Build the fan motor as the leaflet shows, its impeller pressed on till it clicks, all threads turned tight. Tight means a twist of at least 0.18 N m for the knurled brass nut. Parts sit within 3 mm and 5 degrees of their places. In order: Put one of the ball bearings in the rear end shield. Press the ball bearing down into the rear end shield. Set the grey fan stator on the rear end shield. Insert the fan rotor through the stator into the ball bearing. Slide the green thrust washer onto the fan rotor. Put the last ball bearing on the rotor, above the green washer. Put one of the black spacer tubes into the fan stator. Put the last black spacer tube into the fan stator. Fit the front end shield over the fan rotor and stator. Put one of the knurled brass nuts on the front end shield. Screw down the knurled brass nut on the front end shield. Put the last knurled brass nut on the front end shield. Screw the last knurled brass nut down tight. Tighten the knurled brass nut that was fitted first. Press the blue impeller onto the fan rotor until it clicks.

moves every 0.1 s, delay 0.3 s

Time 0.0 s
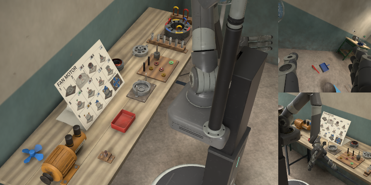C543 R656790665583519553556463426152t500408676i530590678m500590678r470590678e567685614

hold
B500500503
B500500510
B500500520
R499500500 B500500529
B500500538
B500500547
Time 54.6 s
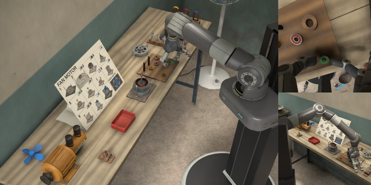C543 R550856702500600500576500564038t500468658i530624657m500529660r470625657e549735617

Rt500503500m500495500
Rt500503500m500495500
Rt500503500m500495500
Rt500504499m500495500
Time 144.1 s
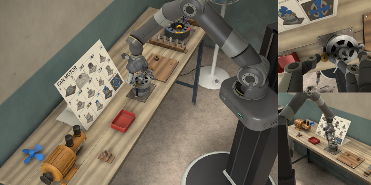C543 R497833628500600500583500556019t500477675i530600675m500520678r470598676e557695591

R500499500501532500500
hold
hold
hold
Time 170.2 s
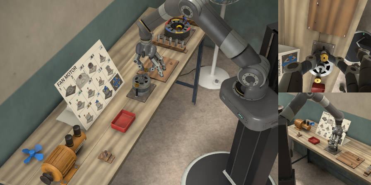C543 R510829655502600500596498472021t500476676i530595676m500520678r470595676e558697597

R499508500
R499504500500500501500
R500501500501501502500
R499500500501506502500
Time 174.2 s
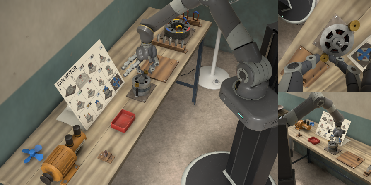C543 R510833655500600500400500494022t500476676i530623658m500521678r470623658e580701626

R501499500500555500500i500492506m500483494r500492506
R500499499500555500500t500510497i500492505r500492505
R500499499500554500500i500492505r500492505e490496488
R500499500500554500500i500492505r500492505
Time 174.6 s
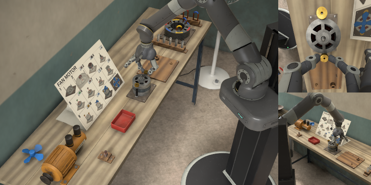C543 R510833655500600500428500569020t500477675i530614666m500520678r470614665e575699620

R500499500500554500500i500492505m500482493r500493504
R500499499500554500500i500492505r500494504
R500499499500555500500i500493504r500493504
R500499499500555500500e489499486
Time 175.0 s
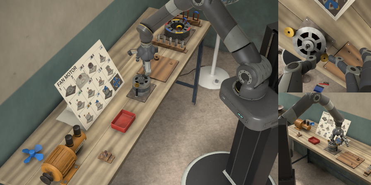C543 R510833655500600500502500600020t500477675i530604672m500520678r470605670e570697614

R500499499500554500500i500498501r500493504
R500499499500554500500
R500500499500554500500
R499499499500554500500e487502484
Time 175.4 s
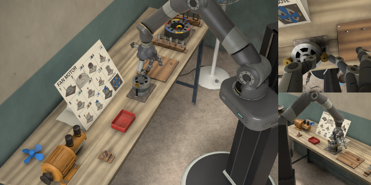C543 R510833655500600500576500565020t500477675i530598675m500520678r470598674e565697608

R499499500500554500500
R499499500501550500500t500507497i500499500m500487495
R499499500501530500500t500502499m500495498
R499499500500510500500t500499500i500501500m500501500
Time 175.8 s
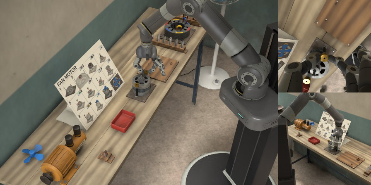C543 R510833655500600499600500498020t500477675i530598675m500520678r470595676e561697602

Rt500497500i500501500m500501500
R500500500500496500500t500497500m500502500
R500500499500477500500e508497510
R501500500500456500500t500499500
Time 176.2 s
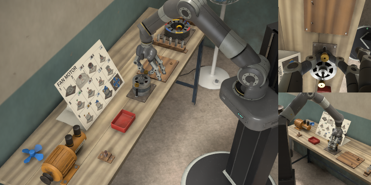C543 R510833655500600500592500461023t500476675i530598675m500522678r470595676e557699597

R501500501500447500500
R500500500500445500500i500503498m500501500r500504498
R500500499500445500500i500514492r500516491e515498518
R500500500500446500500i500516490r500519489
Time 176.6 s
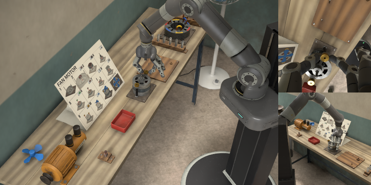C543 R510833655500600500599500515027t500474675i530598676m500524678r470595676e561697603

R501499501500446500500i500514491r500516490
R500499500500446500500i500510492r500514490
R500500499499446500500t500499501i500510492r500511492e514502517
R500501499499446500500i500509493r500509493
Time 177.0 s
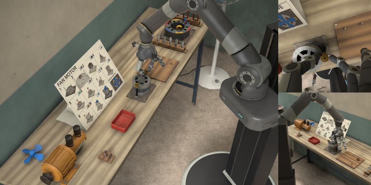C543 R510833655500600500555500583028t500474675i530612667m500524678r470612667e567697610

R501500500500446500500r500505496
R500500500500445500500i500503497
R500500500500446500500i500501499r500502498e514504517
R500500500500446500500i500501499
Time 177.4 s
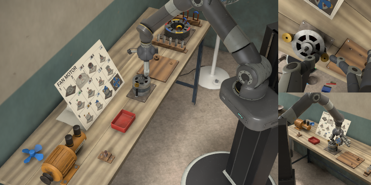C543 R510833655500600500475500597029t500473676i530623658m500524678r470623659e572697616

R500500500499446500500
R500500499499446500500r500503498
R500500500500446500500
R501500501500450500500r500502498e511506513
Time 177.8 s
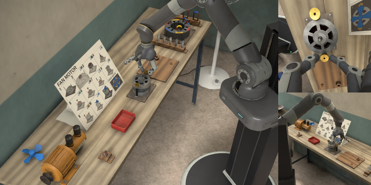C543 R510833655500600500412500547029t500472676i530625657m500524678r470622659e577699623

R500500500500469500500
R500500500500489500500
hold
hold
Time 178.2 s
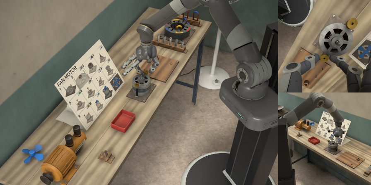C543 R510833655500600500402500480029t500473676i530625657m500524678r470625657e582702628

Rt500505500m500495500
R500500500500500500500t500506500
Rt500502499m500498499
R500500500500505500500t500506498i500497502m500492497r500497503
R500500500500524500500t500509496i500493506m500486494r500493506
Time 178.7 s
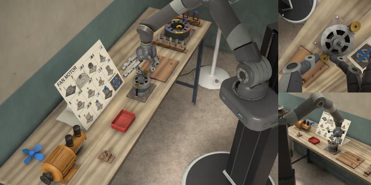C543 R510833655500600500402500479028t500473676i530625657m500524678r470625657e582702628

R500499500500544500500t500512496i500493506m500482494r500493506
R500499500500553500500i500492506m500483494r500492506
R500499500500554500500i500492506r500492506e491495488
R500499500500554500500i500492506r500492506
